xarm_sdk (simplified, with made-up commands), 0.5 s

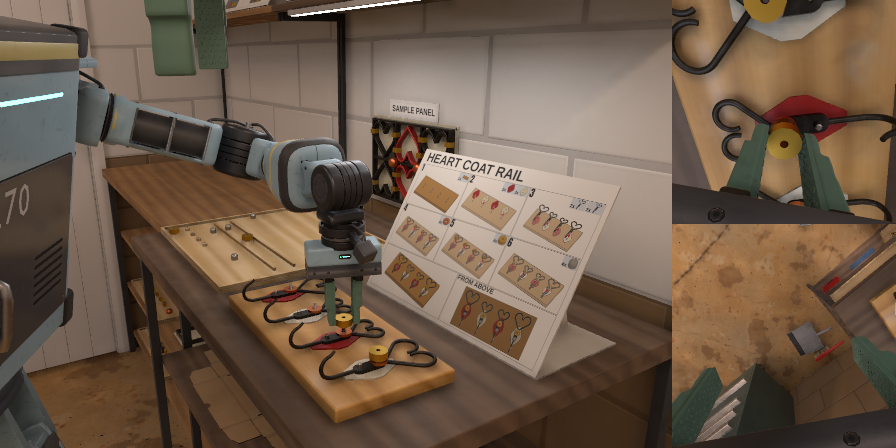R 380 -336 458, 0 0 -100, 0 100 0, 110. L 488 108 62, 0 0 -100, -99 -11 0, 27. Base. Camera 453 -714 457, 3 96 -29, 100 -4 -2
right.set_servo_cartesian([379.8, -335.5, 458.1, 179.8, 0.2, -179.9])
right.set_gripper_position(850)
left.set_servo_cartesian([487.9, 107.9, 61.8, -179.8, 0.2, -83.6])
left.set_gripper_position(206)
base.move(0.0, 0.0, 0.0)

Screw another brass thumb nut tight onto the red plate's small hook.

right.set_servo_cartesian([379.8, -335.6, 458.0, 179.8, 0.2, -179.9])
left.set_servo_cartesian([488.0, 107.8, 55.9, -179.8, 0.2, -83.6])
left.set_gripper_position(127)
base.move(0.0, 0.1, 0.0)
